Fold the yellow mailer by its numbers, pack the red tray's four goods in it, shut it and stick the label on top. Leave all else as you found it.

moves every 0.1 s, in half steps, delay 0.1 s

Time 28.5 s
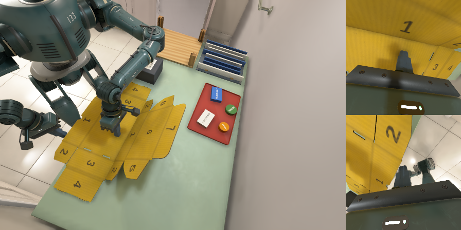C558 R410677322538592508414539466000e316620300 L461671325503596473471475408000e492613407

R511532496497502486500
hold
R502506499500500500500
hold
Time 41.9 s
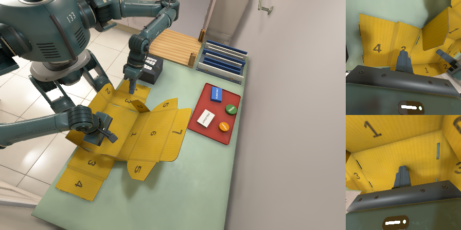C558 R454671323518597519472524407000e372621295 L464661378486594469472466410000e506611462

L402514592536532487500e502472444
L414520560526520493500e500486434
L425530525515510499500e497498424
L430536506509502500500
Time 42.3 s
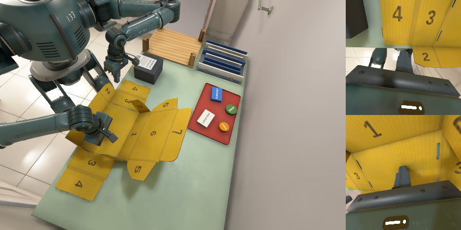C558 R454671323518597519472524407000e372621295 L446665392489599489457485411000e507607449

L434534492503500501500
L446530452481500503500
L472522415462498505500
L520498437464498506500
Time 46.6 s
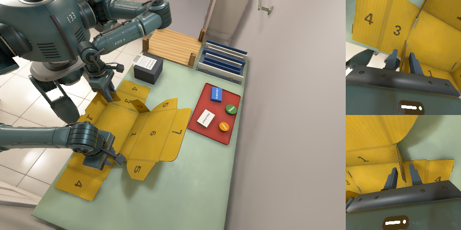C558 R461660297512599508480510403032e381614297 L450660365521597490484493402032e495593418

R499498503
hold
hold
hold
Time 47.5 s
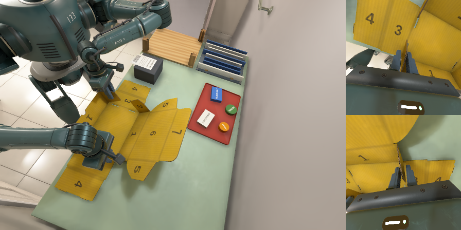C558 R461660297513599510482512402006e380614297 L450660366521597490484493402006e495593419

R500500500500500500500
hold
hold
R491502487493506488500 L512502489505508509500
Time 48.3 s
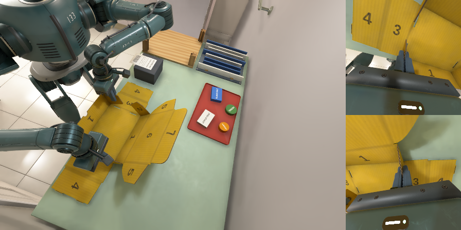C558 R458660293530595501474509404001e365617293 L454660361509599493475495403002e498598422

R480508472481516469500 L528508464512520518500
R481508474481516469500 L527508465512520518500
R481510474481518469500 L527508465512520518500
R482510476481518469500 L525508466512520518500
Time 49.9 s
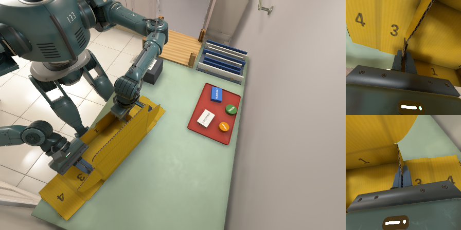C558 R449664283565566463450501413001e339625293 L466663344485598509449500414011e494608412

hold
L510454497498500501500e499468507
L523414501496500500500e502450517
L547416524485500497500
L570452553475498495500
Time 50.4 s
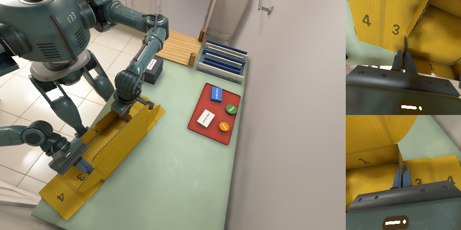C558 R449664283565566463450501413001e340625293 L469652344485599506449498414011e496601417

L585478572468498495500
L585490577466498496500
L583496578468498495500
R500504500499500498500 L585500577468498495500e515524644
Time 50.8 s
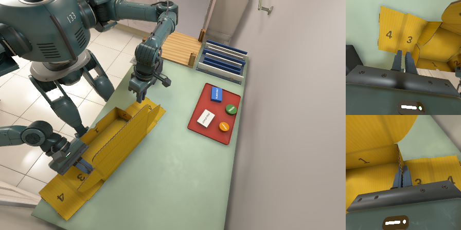C558 R449664282565566463450501413001e339625293 L486647359489598483450479416011e506604446

R499504498509500491500 L582522567469498497500e503534635
R494506494519500485500 L573550551469498497500e493542613
R493508492526500481500 L557580526472498495500
R494508494526500481500 L538594502474498498500
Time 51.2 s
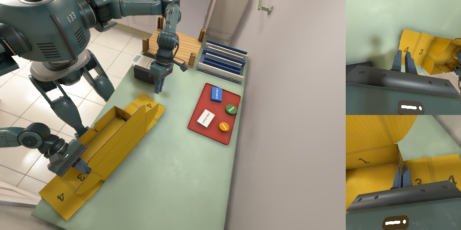C558 R448664282569565469451511414001e335625294 L502653371492591460450462422011e505612470

R496506497517500486500 L504574470473498508500
L476536447468498517500
L460514435464500522500
R501504502 L459510438466500521500
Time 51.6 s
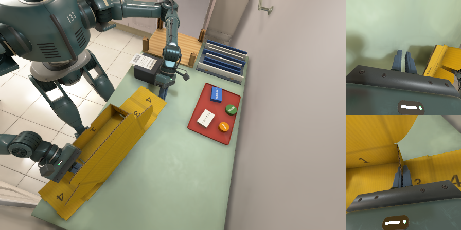C558 R448664281574563475452523415001e333625295 L502666364486580442455443432011e505620471

R503504505489500506500 L468504454478498514500
R504504507479500511500 L479496470491498505500e504500482
R505504509475500516500 L487490480
R507504508474500514500 L487490480499498498500
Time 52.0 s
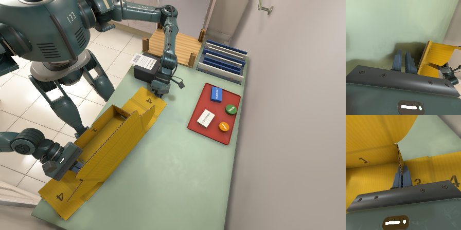C558 R448664281570565469451512414001e336625294 L496666356481570432460431440011e505622468

R506504506482500510500 L487480480498498496500
L487468480498498496500
L488460477498496496500
L487460475497494495500
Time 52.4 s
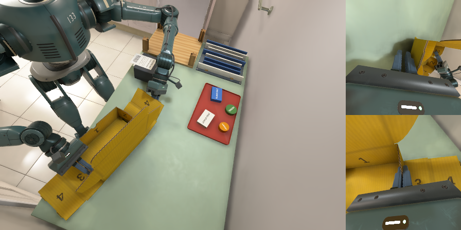C558 R449664282565566463450502414001e339625293 L493662352483570431460431440011e506620465

L490474482
L496490493
hold
hold
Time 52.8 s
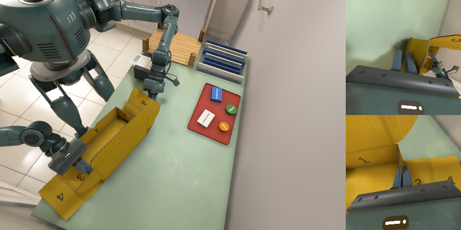C558 R449664282565566463450501413001e339625293 L491657349486569429460431440011e506619463

R500504500496500497500 L503486489494496497540
R497504499495500496500 L506470478490490490540
R498508501493498495500 L497458470496486480540
R499512503493498495500 L486456469505484472540
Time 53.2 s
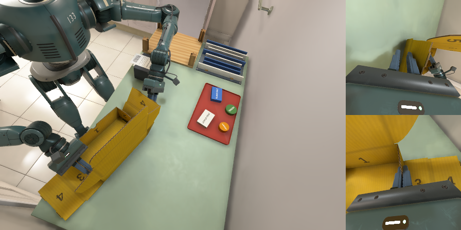C558 R448664282566565463450502414001e338625293 L492653346492567426459430441028e507617460

R499514503 L481460469512484468533
R499516503495500496500 L483468473513486470500e499458430
L485480476512490475500e495460441
R499518503e496506502 L486488478510494481500e492470447
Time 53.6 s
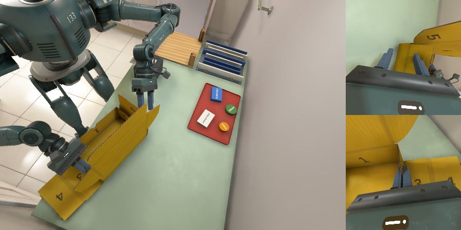C558 R448663282567564462450501413001e338625294 L488646341515572432452445432064e507608447

R501518502495500496500 L482500471508498486500
L475508463506500494500
L474520460505500497500
L474526460505500497500
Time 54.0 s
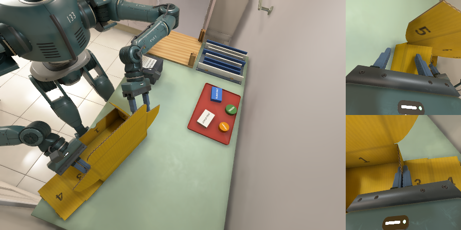C558 R448664282567564462450501413001e338625294 L484646335522574437449453428065e505607436

L474532464509502495500
L478536471513502491500
L486536483518500488500
L493530492522500486500
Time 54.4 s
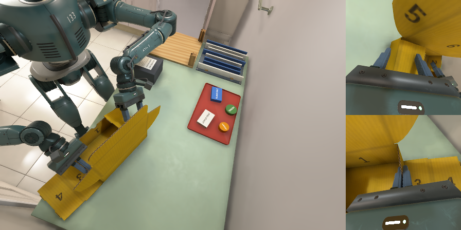C558 R448664282566564462450500414001e338625293 L479652328527577442447461425065e501607425

L500528500525500484500
L502524504527502483500e479482461
L502516504519502490500e487486475
L501506502507500496500e495494491
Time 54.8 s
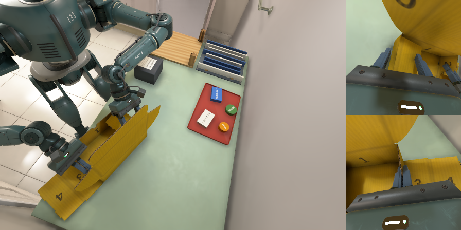C558 R448664282566565462450500413001e338624293 L479657328536582455443481420065e497605417

Le499500498
L502504499
L502502499502500499471
L503508501507500496500
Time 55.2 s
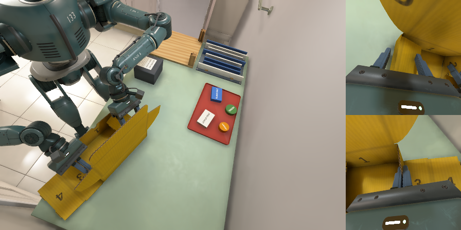C558 R448664282566565462450501413001e338624293 L479657329536582456443482420065e497604417

L507520505515500490500
L511526508522502486500
L511528508524502485500
L511528508524500485497
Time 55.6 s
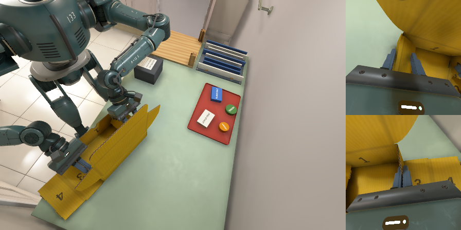C558 R448664283566565463451501413001e338624293 L480660329542584464441495419037e495604413

L509532509524500482500
L507526508518500488500
L504514503511500494500
hold
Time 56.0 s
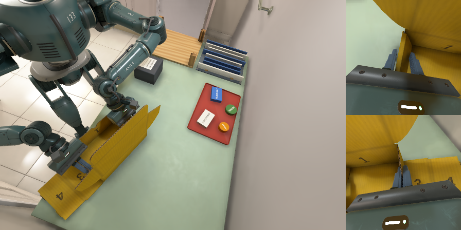C558 R448664283566565463451501413001e338624293 L481665330550583475441511420034e491604408

hold
L505508504502500499466
hold
R499512498 L508508507
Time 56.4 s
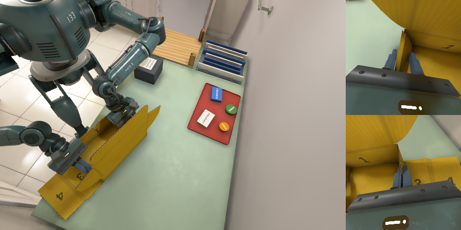C558 R448664283566565463451501413001e338624293 L481665331550583475441511420031e492604408

L508508507
L507512508
hold
hold
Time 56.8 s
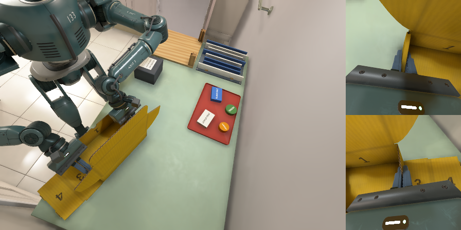C558 R448664282566565463450501413001e338624293 L482664332547583470440506420010e494605411

R505512504493512492508 L504518503514496492497
R507512508493524492500 L504526503514496492500e487502480
R507512510493534492500 L502532504e486506478
R510512510493538490508 L503540505512496493508e485510476
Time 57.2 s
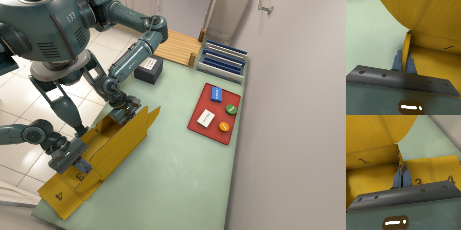C558 R448664283562566458443500418002e342625293 L482664331547583470440506420010e494604411

R512512509492538489500 L503548505
R511512508493534490508 L500554504511498496508
R507512505493522490500 L500554504510498497500
R505512502495510491500 L502546504510498497508
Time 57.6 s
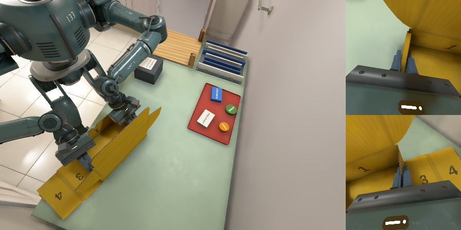C558 R450664285551564443426499433003e352629293 L482666332549582472440508420014e493605410

hold
L502534504508496498508
hold
hold
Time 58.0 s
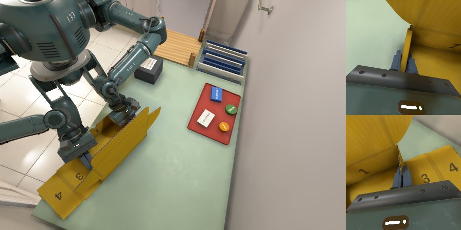C558 R450664285550563441425499434002e352629293 L482668332549583473440509420014e493606409

hold
R504514500497502495490 L505530504507498496510
L505530504507498496508
hold
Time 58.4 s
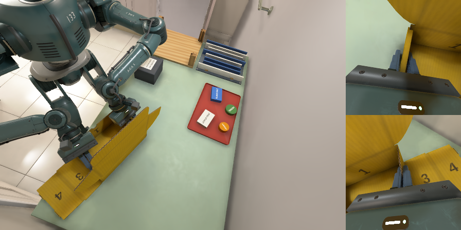C558 R450664285550563441424499435002e352630293 L482668332548584475441510420024e492606409

hold
L505524502
hold
hold
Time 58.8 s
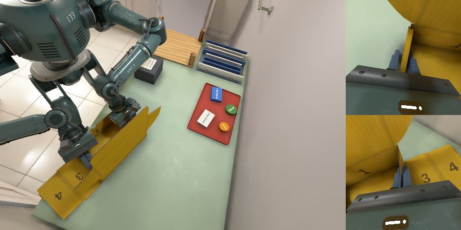C558 R450664285550563441424499435002e352630293 L482668332548584476441511420022e492606409

hold
R502512499500498496511 L500508496488500502478
L494494494478502510500
L497492495481502508500
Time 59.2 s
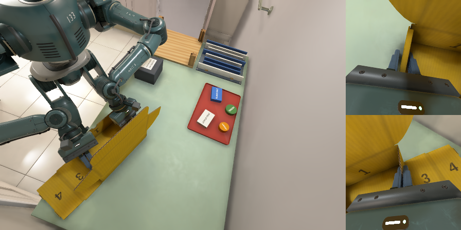C558 R450664285550563441424499435011e352630293 L481668332544585471440503420013e494606412

R502512499
R500512500498500496500 L501498497496500497500
hold
hold
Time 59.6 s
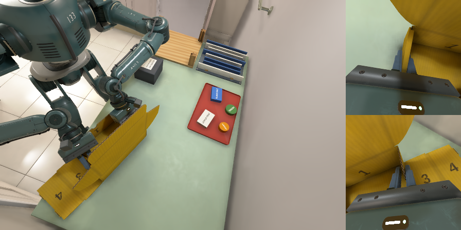C558 R450664285551563441424499435013e352630293 L481667332543584468440500420009e495607413

hold
R502514499
hold
L502500495
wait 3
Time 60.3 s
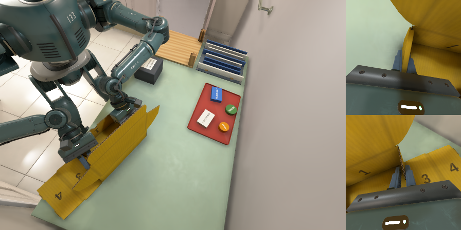C558 R450664285551563441424499435013e352630293 L481667332543585468440500420009e495607413

R484494518
R469474535502500499500
R463450536514496501500
R466436525530490504500 L506502506
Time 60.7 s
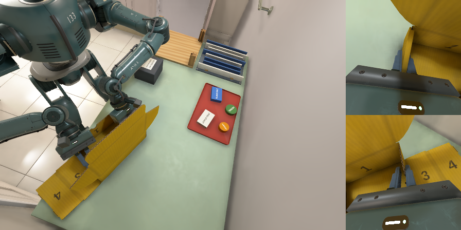C558 R446661289551564442425500434012e349627293 L481667331543584467439500420009e495607413

R466434509541486508500 L521502530500502500500
R465440494545482512500 L538502557500504500500e532490562
R456462481548482513500 L549502574500506500500
R449490473550482512500 L550502575502506499500
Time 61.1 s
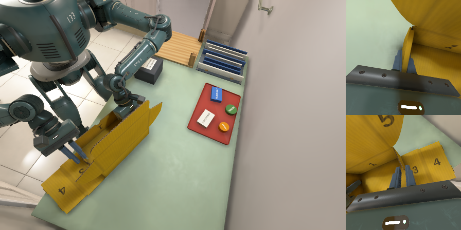C558 R439647290551580468431516429012e338619293 L487667339543584466438499421009e500605424

R462530473551484511500 L551502573502506499500
R487558475549484510500 L551502573499506498500
R505574479543484508500 L550502571500506500500e516496589
R510572481536486508500 L546502568e511492587
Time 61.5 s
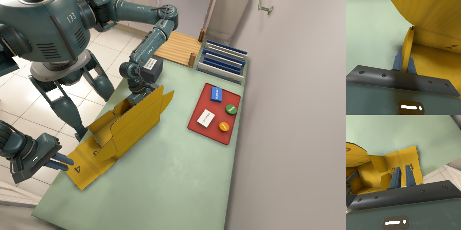C558 R433654284547588504438537431012e336622294 L497667354541584464435499424009e506606443

R508546489521492505500 L530502543499504498500e504496553
R503518496 L511502517e502502524
Le501504502
hold
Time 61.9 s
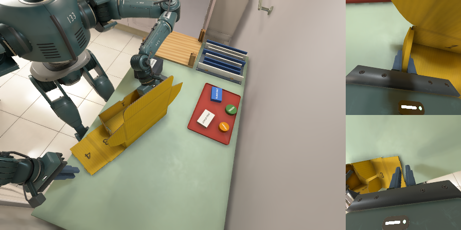C558 R434662282545588518440544433012e339624293 L502667361540584463433499426009e506605450

hold
R500514500500500500503 L502500499490498507500
R502524504502502499500 L503500501481498515500
R520524524513502491495 L504500503475500521500
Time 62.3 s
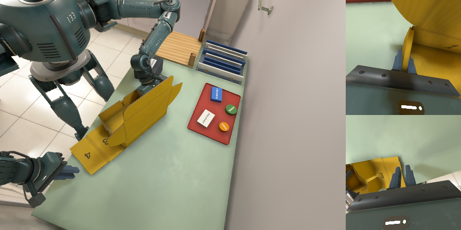C558 R434664282545588518440544433015e338625293 L502667361537584460433494426009e507607454

R540516544525500479500 L504500503475500521500
R551514556532500471500 L503500501484500513500
R549510557530500472500 L500500500495500503500
R535504543519500481500 L498502496509500491500
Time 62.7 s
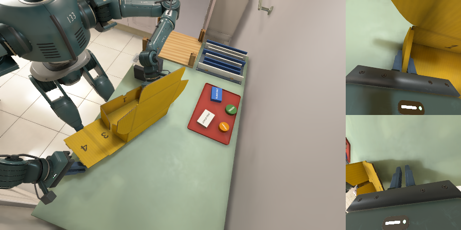C558 R442667291557576531448563443010e339631294 L502667362527582449435477428009e506610461

R523496526e506500499 L498506496518500483500
R517492518501502497500e505492497 L497510495523500479500
R517490518499502498500 L498510496522500477500
R517482518497502499500 L498510496514500483500
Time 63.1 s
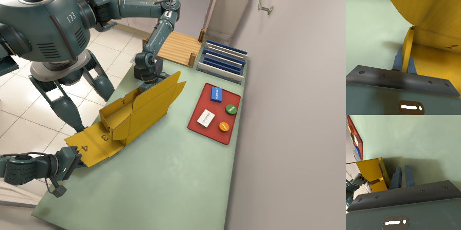C558 R447666297562570535452569447010e341631294 L502668361536584460433493426009e507607452

R516468516496504497500
R518460520496504497500
R519462522497506495500
R515476515498504496500
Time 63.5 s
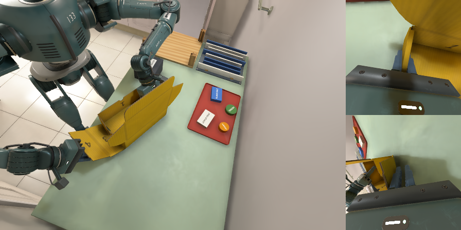C558 R450660301564570532452569446010e342629294 L502668361539585463433499426009e506606450

R505490504 L501510502
hold
hold
R500498500499500498540
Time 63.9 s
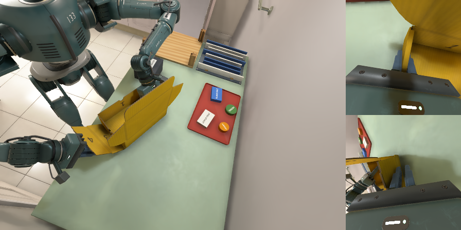C558 R452658302566569531452569447010e342629293 L502668361539585463433499426009e507606450

R506486506496506493540
R512470514492514489540
R519458522482518492540
R522456524472518499534
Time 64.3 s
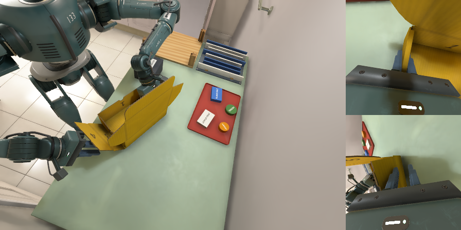C558 R453654304571567523452569446035e341627293 L502668361539585463433498426009e507606450

R525462525468516504500
R521472523467512506500
R519478519472510506500
R518486517478506505500
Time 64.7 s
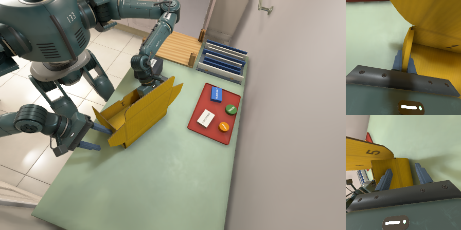C558 R458647309569572500444554437064e350622292 L502668361539585464433499426009e507606450

R522498524487504505500
R529510532493502504500
R532520537496500502500
R532526537497498504500
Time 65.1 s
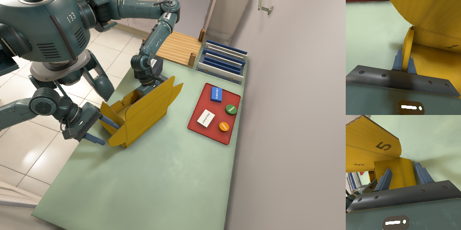C558 R462647314567574491440546435064e359622292 L502668361539585463433498425009e507606450

R529534532493498508500
R523536526488498511500
R514534517485500515500
R507532508481500519500
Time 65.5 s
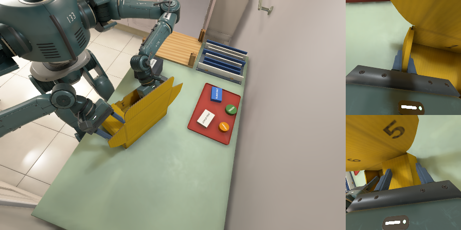C558 R468653320563577486438538431064e369622294 L502668361540585464433500425009e506606450

R502528499477500521500
R497524495477500521500
R497516495485500515500
hold
